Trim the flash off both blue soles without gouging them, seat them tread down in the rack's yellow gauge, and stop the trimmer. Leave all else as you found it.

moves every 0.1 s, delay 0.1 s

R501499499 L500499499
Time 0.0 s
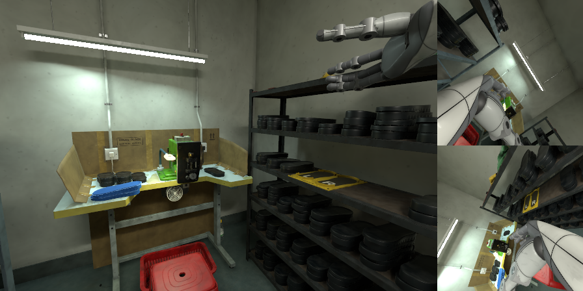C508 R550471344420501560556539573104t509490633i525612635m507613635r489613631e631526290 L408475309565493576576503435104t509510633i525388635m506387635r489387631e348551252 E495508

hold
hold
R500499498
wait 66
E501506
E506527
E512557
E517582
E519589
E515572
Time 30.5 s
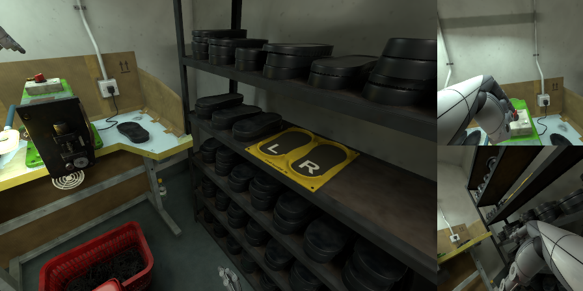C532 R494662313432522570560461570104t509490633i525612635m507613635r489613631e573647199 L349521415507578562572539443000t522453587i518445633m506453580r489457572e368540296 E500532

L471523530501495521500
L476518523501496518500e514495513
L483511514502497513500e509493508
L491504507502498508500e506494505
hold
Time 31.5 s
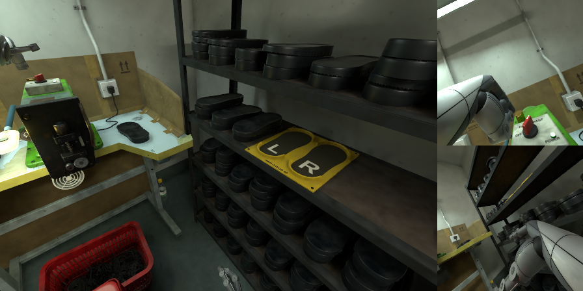C532 R494663313432521570560461570104t509490633i525612635m507613635r489613631e573647199 L332533430474575561559562449000t522453587i518445633m506453580r489457572e376538304 E500532

L502500498
L502501498
L501504498
L501506499
L501508499
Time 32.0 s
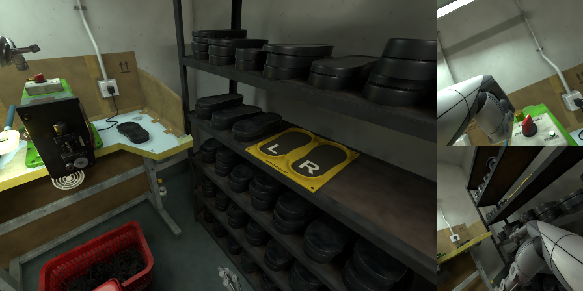C532 R494662313432521570560461570104t509490633i525612635m507613635r489613631e573647199 L332534430474575562559563449000t522453587i518445633m506453580r489457572e375539304 E500532

L502509499
L501509498
L502509498
L502508498
L504507497
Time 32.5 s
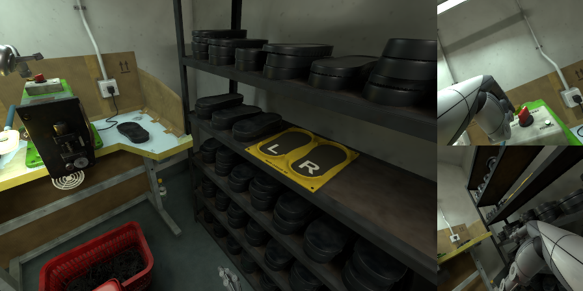C532 R494662313432521570560461570104t509490633i525612635m507613635r489613631e573647199 L332540430474575561559563449000t522453587i518445633m506453580r489457572e374542302 E500532

L506504495
L509500494
L510498495
L510498498i500501500
L509498500
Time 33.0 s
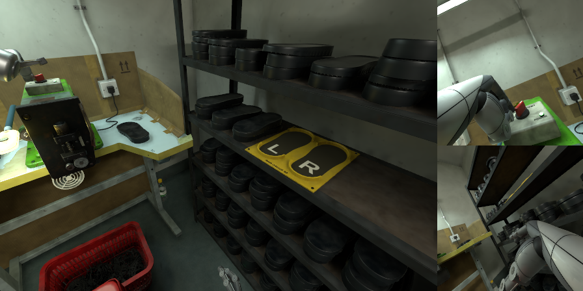C532 R494662313432521570560461570104t509490633i525612635m507613635r489613631e573647199 L335542428474574562559563449000t522453587i518442634m506453580r489457572e371544300 E500532

L509497500i500505499
Li501506498
Li501507497
L502496500i501507497
L499494499i501509497
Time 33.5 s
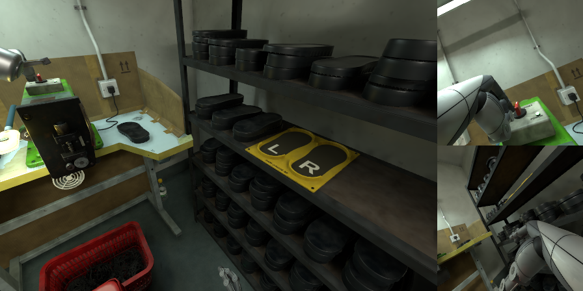C532 R494662313432521570560461570104t509490633i525612635m507613635r489613631e573647199 L337542429474575561559563449000t522453587i518443634m506453580r489457572e371544300 E500532

L499488498i501509497
L500483498i501509496
L500479498i499500500
L501480498i498494503
L501484498i497487506
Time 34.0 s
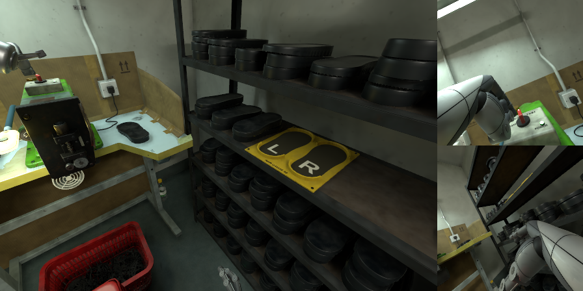C532 R494662313432521570560461570104t509490633i525612635m507613635r489613631e573647199 L336536429474575562559562449000t522453587i520455629m506453580r489457572e372541301 E500532

L501490499i498491504
L501495499i500499501
L501497499i500503499
hold
hold
